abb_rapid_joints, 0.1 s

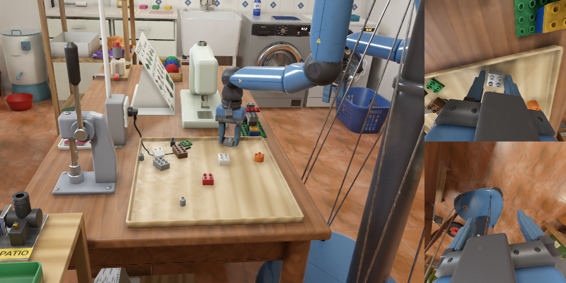R joints 2 -29 121 0 -91 -2, 253 -222 882, 0 0 -100, 0 -100 0, 94. L joints 4 -8 87 0 -79 -65, 369 235 784, 0 0 -100, -88 -48 0, 44. Torso joints 805. Base. Camera -458 1115 1353, 65 -63 -43, -68 -73 4
T_ROB_R: MoveAbsJ [2.2,-29.4,120.6,0.0,-91.2,-2.2], vmax, fine, tool0;
T_ROB_R: g_MoveTo 94.0;
T_ROB_L: MoveAbsJ [3.8,-8.2,87.1,-0.1,-79.0,-65.1], vmax, fine, tool0;
T_ROB_L: g_MoveTo 43.6;
Set_torso [805.3];
Set_base [0.0,0.0,0.0];

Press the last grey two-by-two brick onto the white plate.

T_ROB_L: g_MoveTo 19.6;
Set_base [0.0,-0.2,0.0];
